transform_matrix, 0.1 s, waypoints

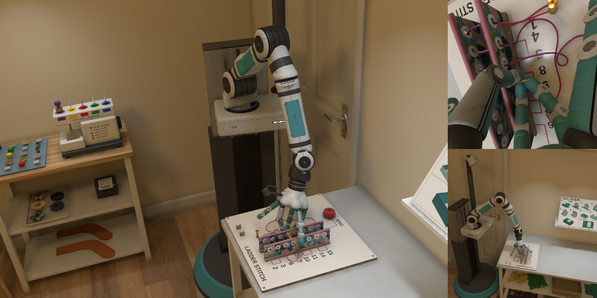R 559 74 47, 28 -31 -91, -44 80 -41, 4, tips 0 -10 145, 105 -34 136, 6 8 146, -6 7 145, -106 -35 135. Base. Camera 1838 -166 1095, -88 4 -48, 9 99 -9
matrix: -0.853 -0.443 0.275 0.559 -0.516 0.797 -0.315 0.074 -0.080 -0.410 -0.908 0.047; gripper: 0.004; thumb: 0.000 -0.010 0.145; index: 0.105 -0.034 0.136; middle: 0.006 0.008 0.146; ring: -0.006 0.007 0.145; little: -0.106 -0.035 0.135
base: 0.000 0.000 0.000

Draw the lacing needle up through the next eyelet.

matrix: -0.934 -0.247 0.256 0.541 -0.322 0.894 -0.311 0.071 -0.152 -0.373 -0.915 0.049; gripper: 0.000; thumb: 0.000 -0.004 0.142; index: 0.101 -0.033 0.139; middle: 0.002 0.002 0.142; ring: -0.002 0.003 0.142; little: -0.099 -0.032 0.140
